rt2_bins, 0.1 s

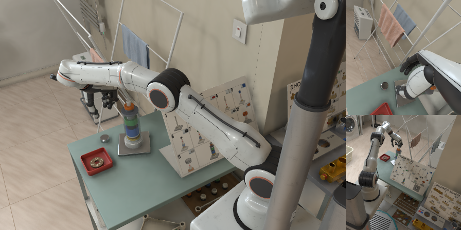R 827 90 184, 0 0 -100, 37 -93 0, 52, tips 21 30 176, 34 103 178, 9 103 178, -14 57 93, -31 55 84. Base. Camera -233 575 1035, 60 -50 -62, -65 -76 -3

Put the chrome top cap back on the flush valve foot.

0 130 130 111 128 130 129 157 128 128 128 128 128 128 128 128 128 128 128 128 128 128 128 128 128 128
